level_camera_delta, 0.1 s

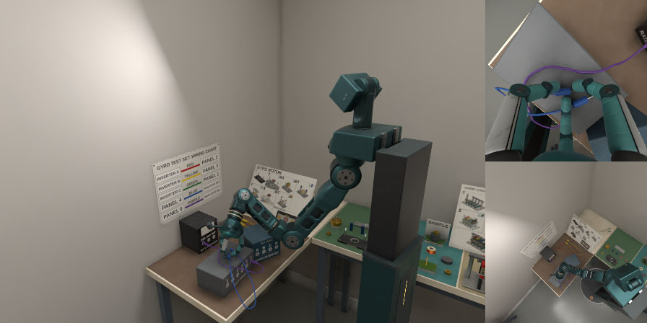R -95 751 1067, -20 98 -3, 36 10 93, 25, tips 0 -20 150, 18 10 151, -19 11 152. Base. Camera 867, -1 31 95, 100 4 0

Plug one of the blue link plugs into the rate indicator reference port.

R500500500500500500509t500496502i504502501m497502501 B500500500
